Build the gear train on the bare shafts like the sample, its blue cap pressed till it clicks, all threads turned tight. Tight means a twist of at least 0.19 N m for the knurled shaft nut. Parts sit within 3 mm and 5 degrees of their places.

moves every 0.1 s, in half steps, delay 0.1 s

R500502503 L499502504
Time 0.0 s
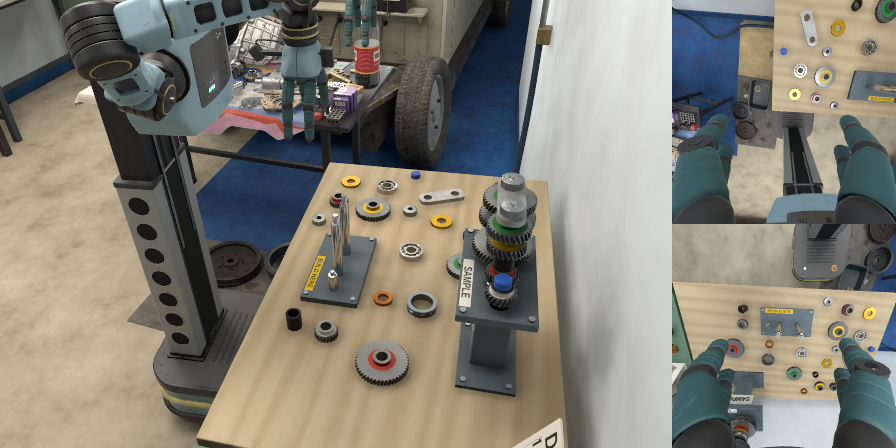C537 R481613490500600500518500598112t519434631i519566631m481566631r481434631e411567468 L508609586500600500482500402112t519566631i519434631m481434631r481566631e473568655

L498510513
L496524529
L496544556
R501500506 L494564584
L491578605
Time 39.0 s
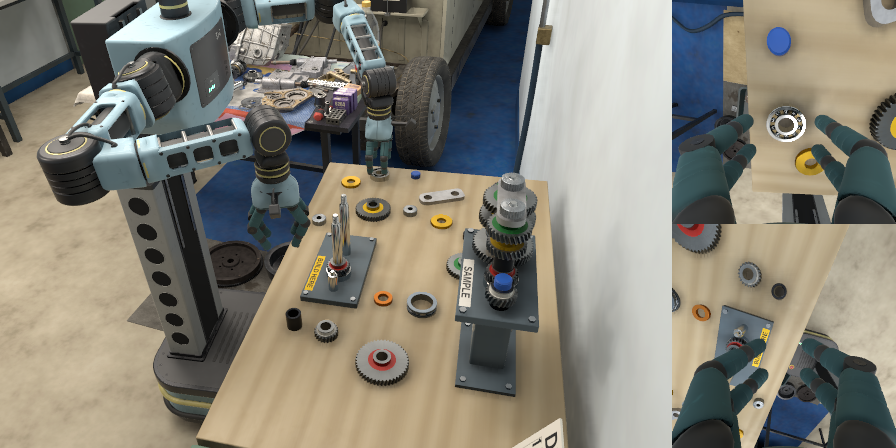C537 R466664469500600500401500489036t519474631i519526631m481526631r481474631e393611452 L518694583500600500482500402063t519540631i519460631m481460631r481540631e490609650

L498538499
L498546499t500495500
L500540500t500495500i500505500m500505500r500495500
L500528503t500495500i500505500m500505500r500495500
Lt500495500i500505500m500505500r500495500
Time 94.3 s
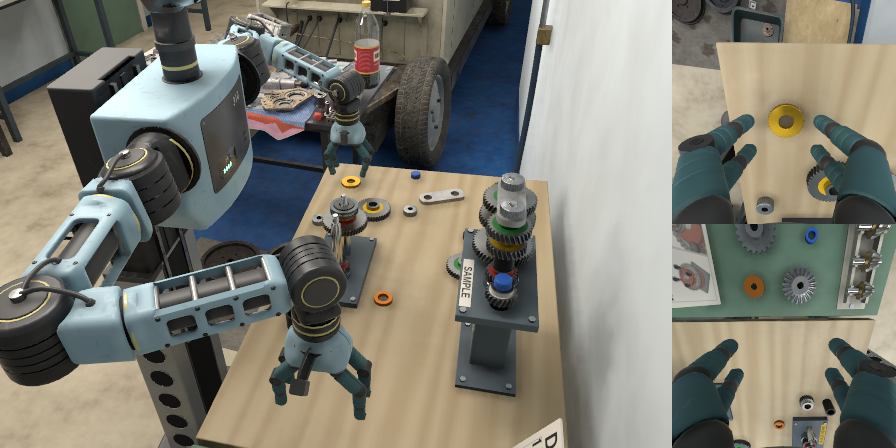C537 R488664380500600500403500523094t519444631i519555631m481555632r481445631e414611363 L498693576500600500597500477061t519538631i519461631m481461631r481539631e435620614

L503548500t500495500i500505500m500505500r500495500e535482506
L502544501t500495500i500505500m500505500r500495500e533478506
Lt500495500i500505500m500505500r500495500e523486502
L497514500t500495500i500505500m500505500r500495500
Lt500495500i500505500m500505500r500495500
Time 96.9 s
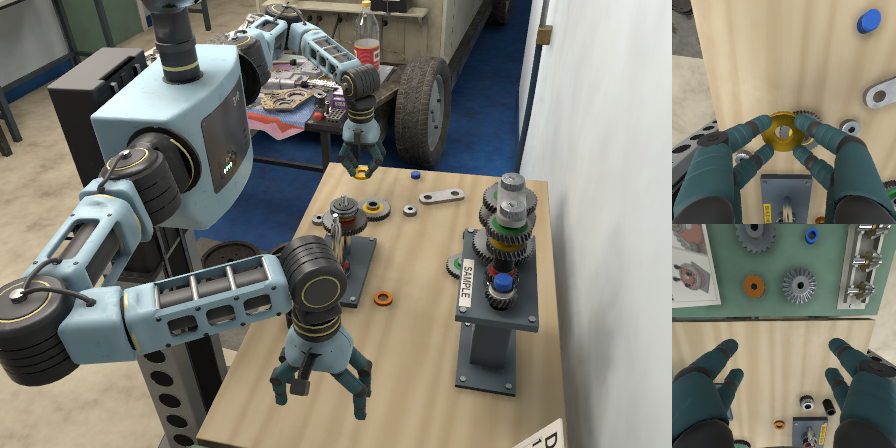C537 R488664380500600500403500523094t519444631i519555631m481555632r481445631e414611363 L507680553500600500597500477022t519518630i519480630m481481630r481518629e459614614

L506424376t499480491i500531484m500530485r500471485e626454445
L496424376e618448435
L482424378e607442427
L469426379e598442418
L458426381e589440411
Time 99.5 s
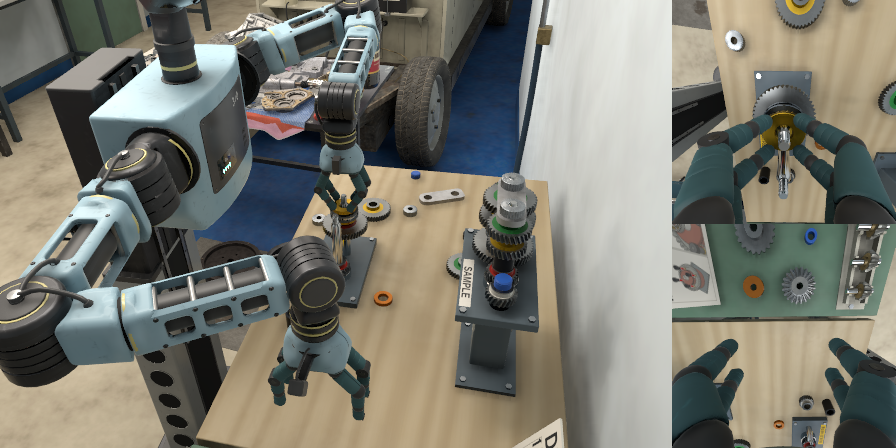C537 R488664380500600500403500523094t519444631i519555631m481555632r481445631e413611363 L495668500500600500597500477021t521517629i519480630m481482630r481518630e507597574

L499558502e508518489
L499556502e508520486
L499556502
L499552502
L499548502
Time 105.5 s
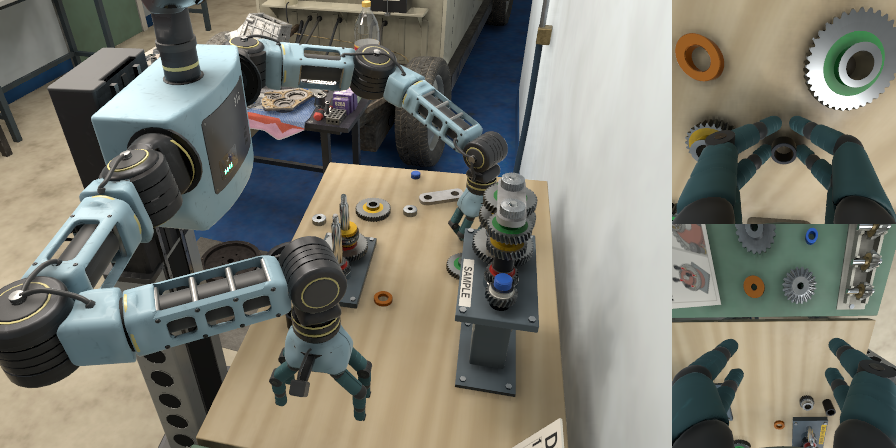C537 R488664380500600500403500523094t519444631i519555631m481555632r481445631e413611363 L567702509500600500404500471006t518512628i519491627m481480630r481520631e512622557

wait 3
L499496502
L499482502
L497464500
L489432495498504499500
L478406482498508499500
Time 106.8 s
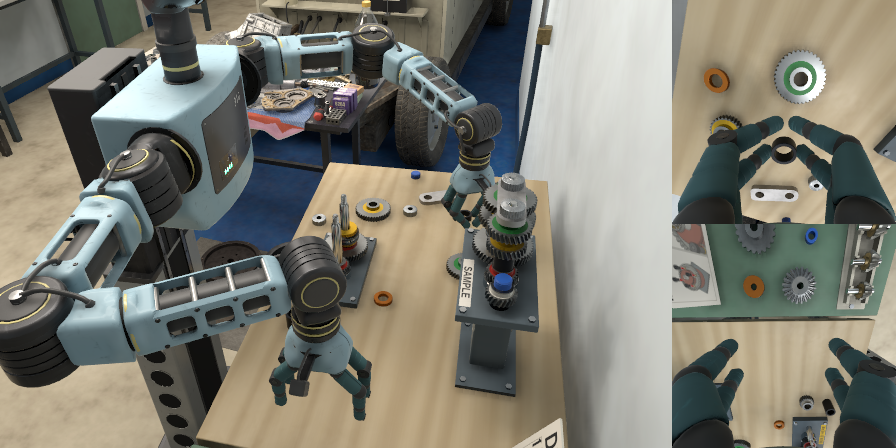C537 R488664380500600500403500523094t519444631i519555631m481555632r481445631e413612363 L559681501501600500402501480004t518512628i519492627m481480630r481520631e512611561

L399460405499532502500
L391464409500532503500
L386466415499532502500
L379466428499532502500
L374468439499534502500
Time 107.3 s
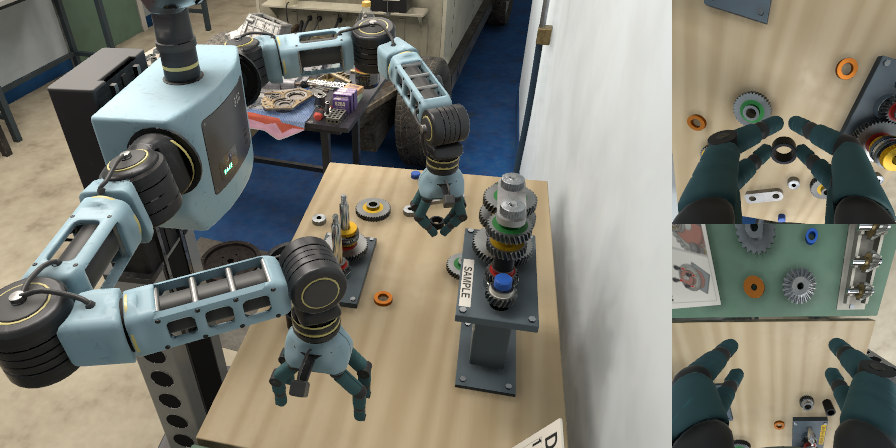C537 R488664380500600500403500523094t519444631i519555631m481555632r481445631e413612363 L540673483501600500400501501004t518512628i519492627m481480630r481520631e513606555

L369468450499534502500e499476470
L364468459499534502500
L361470467500532500500
L358476474502530501500
L360494478500528503500
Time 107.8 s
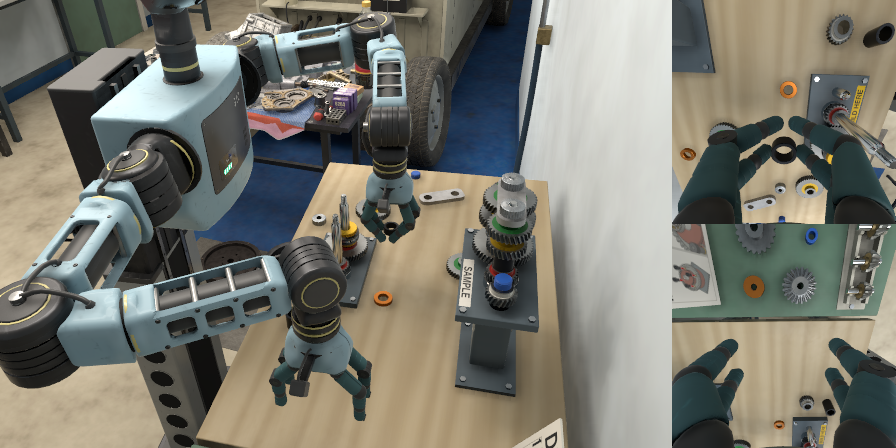C537 R488664380500600500403500523094t519444631i519555631m481555632r481445631e413612363 L514666472501600499403501523004t518512628i519492627m481480630r481520631e513601549

L367520483500526503500
L389556487499524502500
L414584490499520502500
L445590495499514502500
L470580498
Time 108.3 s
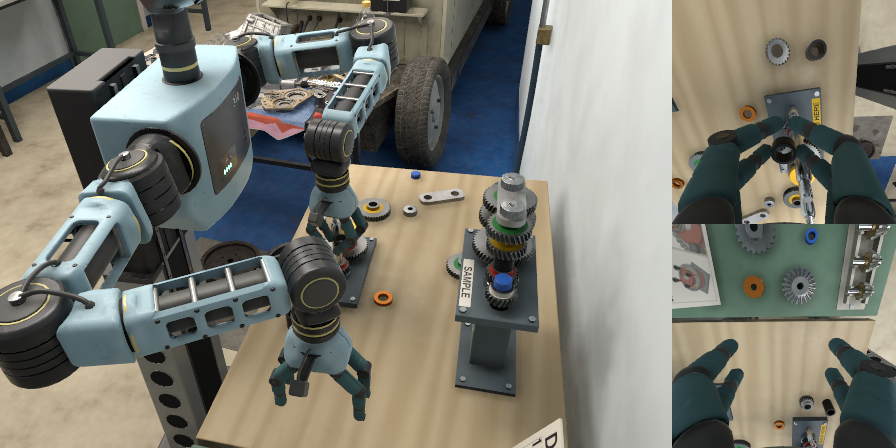C537 R488664380500600500403500523094t519444631i519555631m481555632r481445631e413612363 L490672468501600500408501540004t518512628i519492627m481480630r481520631e513603540

L486554502
L493530503
hold
hold
hold
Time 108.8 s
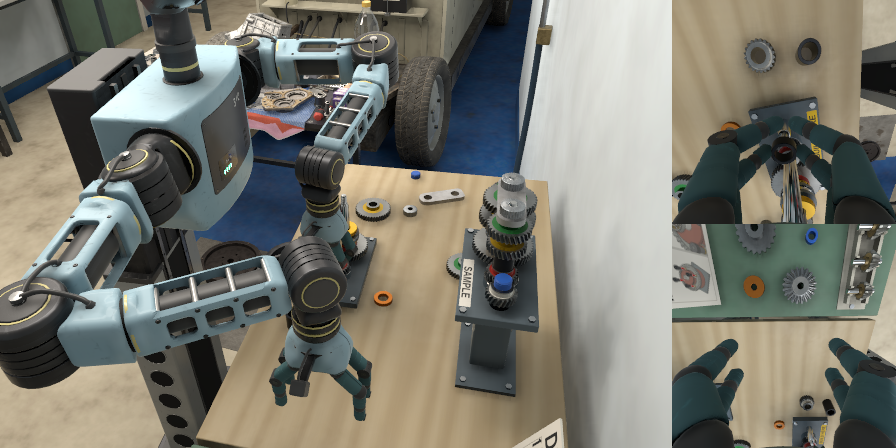C537 R488664380500600500403500523094t519444631i519555631m481555632r481445631e413612363 L487683468500600500410500543004t518512628i519492627m481480630r481520631e513608537

hold
hold
hold
L499498504
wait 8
L498508503
L496518502
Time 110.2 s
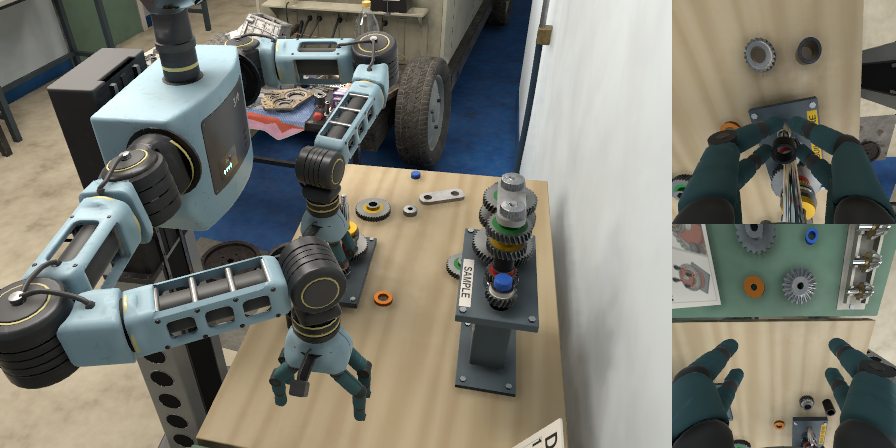C537 R488664380500600500403500523094t519444631i519555631m481555632r481445631e413612363 L487683468500600499410500543004t518512628i519492627m481480630r481520631e513608538

L496528502
L497532500
L499536502
L499540502
L498546503
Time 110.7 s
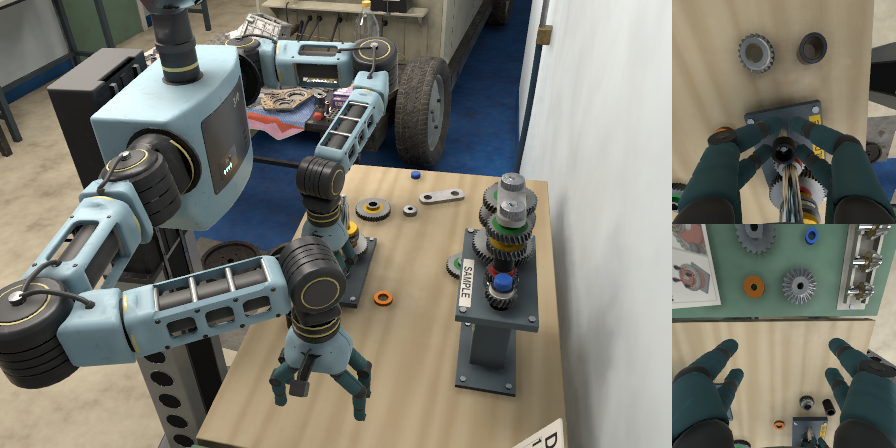C537 R488664380500600500403500523094t519444631i519555631m481555632r481445631e413612363 L487689468500600500410500543004t518512628i519492627m481480630r481520631e513611537

L499550502
L498546503
L499538502
L498524503
hold
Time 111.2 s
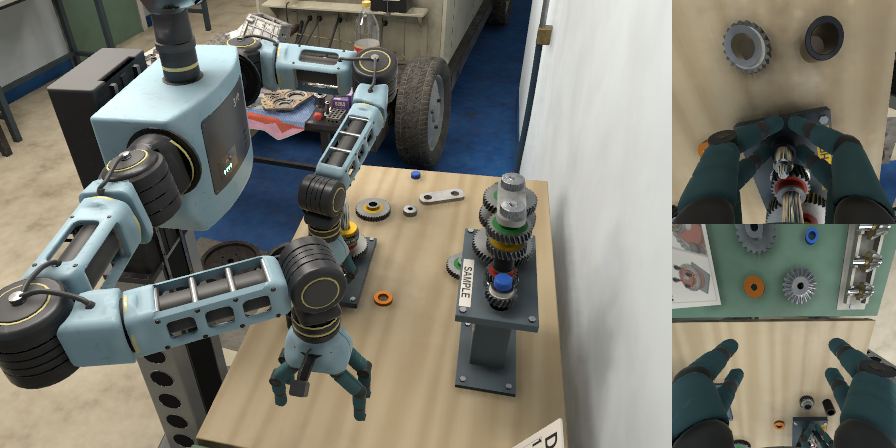C537 R488664380500600500403500523094t519444631i519555631m481555632r481445631e413612363 L487697468500600500410500543004t518512628i519492627m481480630r481520631e513616535

hold
hold
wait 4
R508508523500494500500t500503501i500498500m500499500r500502500
R516518546500486500500t500512501i500489500m500489500r500511500 Lt500503501i500497501m500509497r500491497
R532532579500470500500t500511500 L500498503t500510502i500488503m500501499r500500499
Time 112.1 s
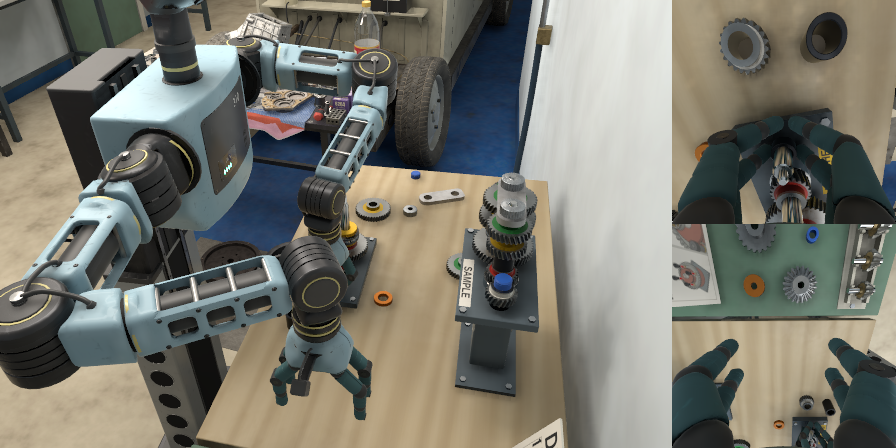C537 R489665381500600500402500522092t519446631i519554631m481555632r481446631e414611363 L486698468500600500410500543004t518512628i519492627m481479630r481520631e513616535

R541542604500456500500t500500499i500499500m500500499r500501500 L500492503t500516503i500480504m500493501r500508501
R550548619500442500500t500508500i500486500m500487500r500514500 L500470503t500515502i500481503m500491501r500510501
R554552627501432498500t500502500i500498500m500497500r500503500 L499442502m500490500r500510500
R551554631501424498500t500513500i500482499m500482500r500518499e626500517 L499406502m500494500r500505500
R553556632501420498500t500499499i500503499m500501499r500498499e631502527 L498378503m500498500
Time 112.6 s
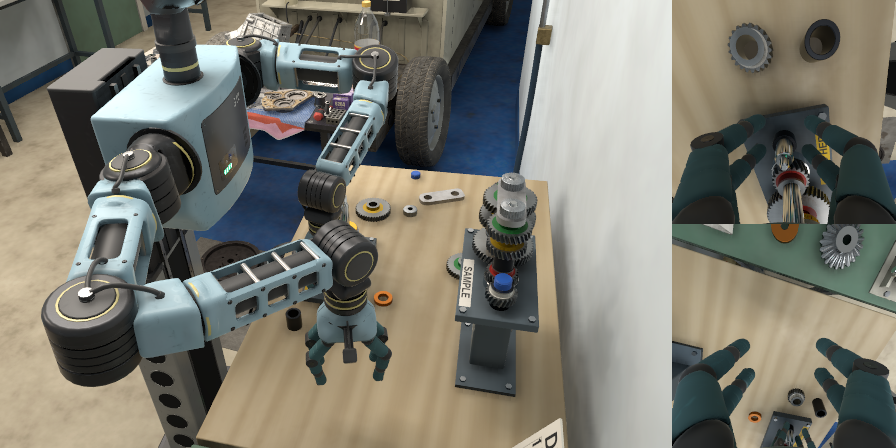C537 R496673399499600499400499494068t519457632i519541632m481543632r481458632e430611363 L487695468500600499410500543039t518528631i519473631m481472631r481528631e513615536

R551556631501420498500 L500358510500494500500
R553556632501424498500t500495500r500492500 L505354524500486500500
R553556629501430498500i500504500m500504500 L514362549502474501500e496428564
R549558624501438498500 L525380575502462501500
R539560600501454498500 L536408605502452501500
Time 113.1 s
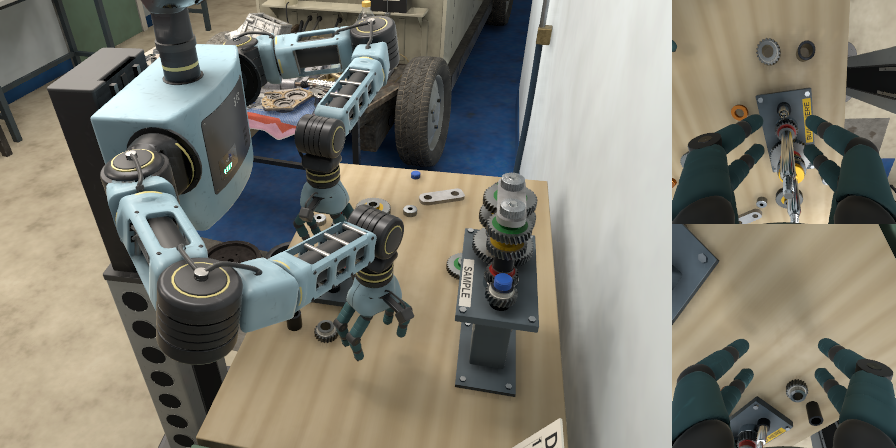C537 R508685426499600499419499441071t519456631i519544631m481543631r481457631e456612371 L488667472500600499406501535043t518530631i519471631m481470631r481530631e513602542

R527558571501470498500 L543436625500446500500
R515542541501484498500 L548462638500440500500
L549480644502436501500
L551488645502434501500
L550494647504432501500
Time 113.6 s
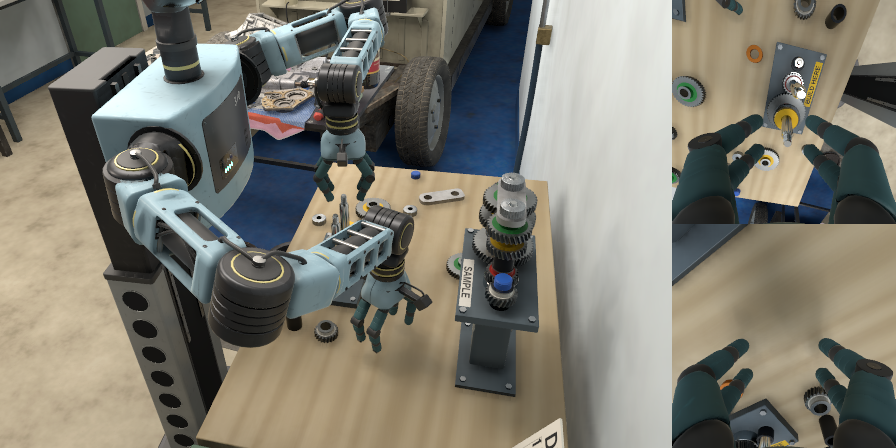C537 R513694438499600500431499428072t519456631i519544631m481544631r481456631e469617380 L498656496500600498400500498043t518530631i519471631m481470631r481530631e508596570

L552494646503430500500e410520635
L551494648503428500500e400522622
L551494648502428501500
L551494648502428501500
L552494646502430501500
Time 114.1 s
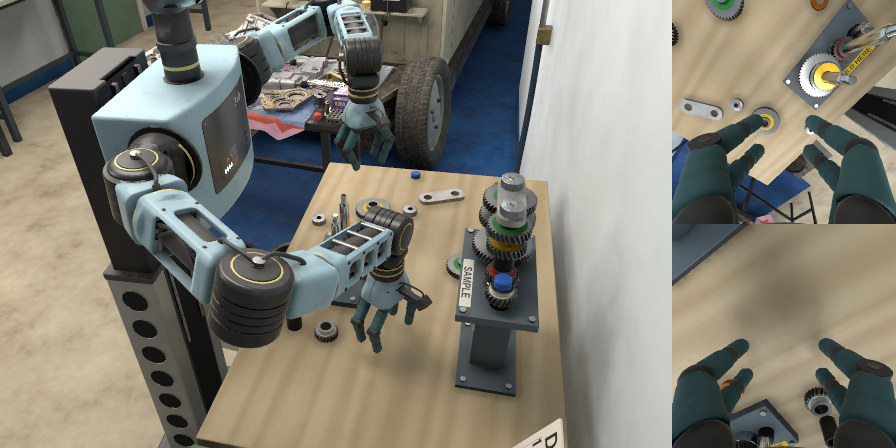C537 R513694438499600500431499428072t519456631i519544631m481544631r481456631e468618380 L507655522501600499410500457043t518530631i519470631m481470631r481530631e490601598

L552494646503434500500
L552498646503438500500
L551502645503442500500
L549518641503446500500
L544536630504452501500
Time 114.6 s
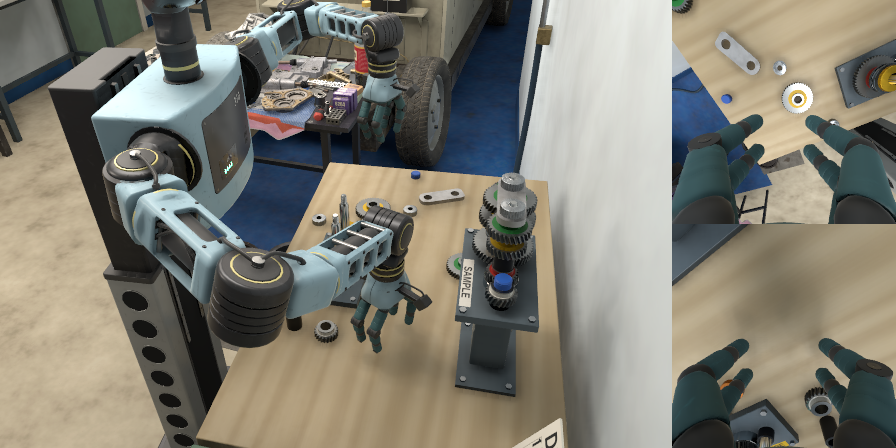C537 R513694438499600500431499428072t519456631i519544631m481544631r481456631e468618380 L518654550500600498437499422043t518530631i519470631m481470631r481530631e470608611

L534554601503464500500
L521560567503478500500
L509548536
hold
hold
